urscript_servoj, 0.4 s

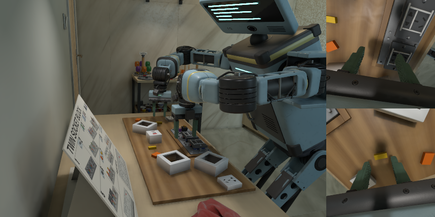R joints 124 49 -108 109 -91 76 -21, 485 -244 66, 0 0 -100, 99 -17 0, 43. L joints 116 28 -95 113 85 -85 2, 428 78 80, -1 0 -100, -99 -12 1, 65. Torso joints 385. Base. Camera 685 1006 460, -17 -95 -28, -99 16 3
servoj([2.1683, 0.8542, -1.8853, 1.9021, -1.5908, 1.3259, -0.3630]) # right
rq_move(155) # right
servoj([2.0168, 0.4833, -1.6581, 1.9699, 1.4900, -1.4857, 0.0419]) # left
rq_move(105) # left
set_torso([0.385])
set_base([0.000, 0.000, 0.0000])

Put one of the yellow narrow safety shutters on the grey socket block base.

servoj([2.1708, 0.8552, -1.8839, 1.9032, -1.5892, 1.3277, -0.3632]) # right
servoj([2.0218, 0.3587, -1.6418, 1.5811, 1.5221, -1.4843, -0.1785]) # left
rq_move(156) # left
set_torso([0.384])
set_base([0.000, 0.000, -0.0004])
